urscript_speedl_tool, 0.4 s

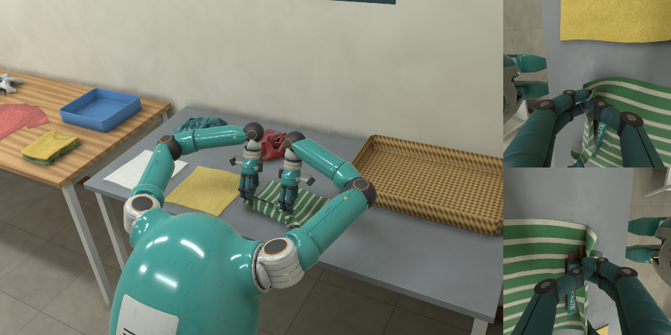R 20 1089 1333, -16 95 -26, -47 -31 -83, 0, tips 0 0 141, 12 1 143, -12 4 145. L -114 1088 1415, -16 95 -27, 47 31 83, 0, tips 0 4 142, 12 -5 144, -12 -8 145. Base. Camera 1153, -5 56 82, 100 10 0

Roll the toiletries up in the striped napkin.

speedl(in_tool([-0.001, -0.027, -0.003, -0.16, -0.02, 0.00]), a=5) # right
rq_move(255) # right
set_thumb([0.000, 0.000, 0.000]) # right
set_index([0.000, 0.000, 0.000]) # right
set_middle([0.000, 0.000, 0.000]) # right
speedl(in_tool([0.000, 0.028, -0.004, 0.15, 0.00, 0.00]), a=5) # left
rq_move(255) # left
set_thumb([0.000, 0.000, 0.000]) # left
set_index([0.000, 0.000, 0.000]) # left
set_middle([0.000, 0.000, 0.000]) # left
set_base([0.000, 0.000, 0.000])
